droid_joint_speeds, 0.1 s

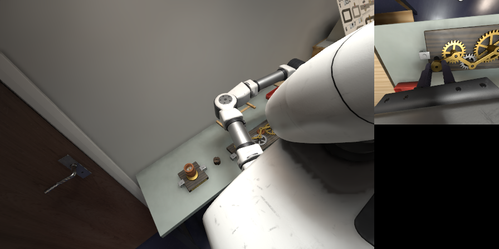R joints 18 98 90 88 82 91 70, 506 -498 65, 0 0 -100, -8 100 0, 25. Torso joints 507. Base. Camera 148 202 746, 68 -26 -68, -56 -79 -26

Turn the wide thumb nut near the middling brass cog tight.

[0.00, -0.05, -0.06, 0.01, 0.07, 0.06, 2.05, 1.00, 0.000, 0.000, 0.000, 0.00]
